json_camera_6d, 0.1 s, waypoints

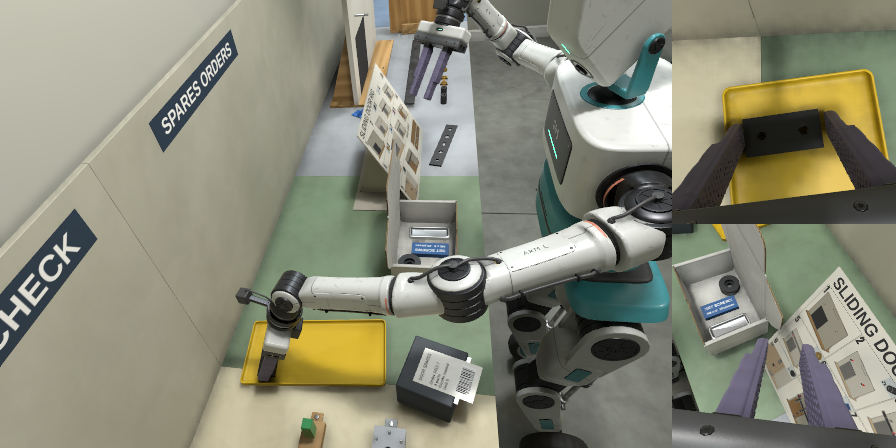R 220 -339 1131, -32 91 26, -71 -41 57, 34. L -154 298 987, -28 67 69, 6 -70 71, 84. Base. Camera 891, -14 -71 -69
{"right": {"position": [0.220, -0.339, 1.131], "rotation": [-0.624, 0.006, -0.782, -0.714, -0.413, 0.566], "gripper": 0.034}, "left": {"position": [-0.154, 0.298, 0.987], "rotation": [-0.959, -0.240, -0.150, 0.065, -0.702, 0.709], "gripper": 0.084}, "base": [0.000, 0.000, 0.000]}

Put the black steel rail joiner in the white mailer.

{"right": {"position": [0.220, -0.340, 1.131], "rotation": [-0.621, 0.003, -0.784, -0.716, -0.408, 0.566], "gripper": 0.034}, "left": {"position": [-0.154, 0.297, 0.987], "rotation": [-0.959, -0.248, -0.138, 0.080, -0.702, 0.707], "gripper": 0.071}, "base": [0.000, 0.000, 0.000]}
